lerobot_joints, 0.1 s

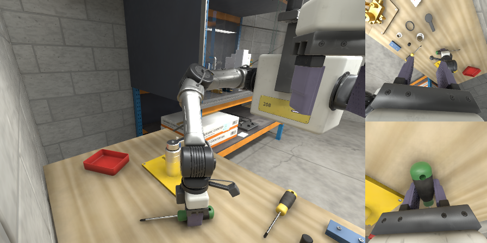R joints 95 -6 -127 62 -65 60 86, 580 67 15, 0 0 -100, 44 90 0, 33. L joints 117 42 -95 83 108 -106 -93, 556 277 379, 0 0 -100, 71 -71 0, 52. Torso joints 323. Base. Camera 804 343 426, -52 -78 -36, -84 55 2
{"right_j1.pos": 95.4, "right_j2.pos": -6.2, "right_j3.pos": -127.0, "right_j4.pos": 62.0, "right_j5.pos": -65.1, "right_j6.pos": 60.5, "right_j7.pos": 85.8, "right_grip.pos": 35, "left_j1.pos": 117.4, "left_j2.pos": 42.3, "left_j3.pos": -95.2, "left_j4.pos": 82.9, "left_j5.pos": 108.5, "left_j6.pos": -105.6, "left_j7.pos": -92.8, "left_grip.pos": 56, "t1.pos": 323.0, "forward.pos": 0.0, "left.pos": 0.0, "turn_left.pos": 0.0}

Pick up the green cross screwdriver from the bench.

{"right_j1.pos": 98.4, "right_j2.pos": -5.1, "right_j3.pos": -125.7, "right_j4.pos": 64.2, "right_j5.pos": -64.2, "right_j6.pos": 62.2, "right_j7.pos": 86.2, "right_grip.pos": 0, "left_j1.pos": 117.3, "left_j2.pos": 42.3, "left_j3.pos": -95.2, "left_j4.pos": 82.9, "left_j5.pos": 108.4, "left_j6.pos": -105.6, "left_j7.pos": -92.8, "left_grip.pos": 56, "t1.pos": 323.1, "forward.pos": -0.1, "left.pos": 0.1, "turn_left.pos": 0.0}
